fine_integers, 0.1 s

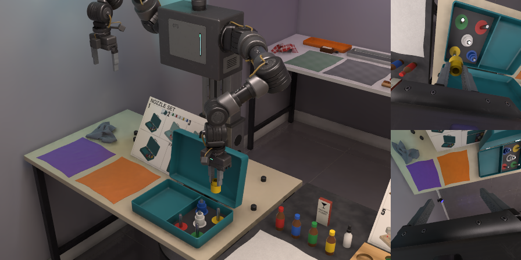R 520 -85 551, 0 0 -100, 0 100 0, 110. L 478 440 203, 0 0 -100, -1 -100 0, 27. Base. Camera 1662 1394 1230, -66 -59 -47, -66 75 -2
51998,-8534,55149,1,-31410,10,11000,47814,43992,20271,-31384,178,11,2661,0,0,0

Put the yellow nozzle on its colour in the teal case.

52003,-8514,55157,2,-31418,11,11000,47473,43963,18848,-31386,177,14,2011,1,0,1
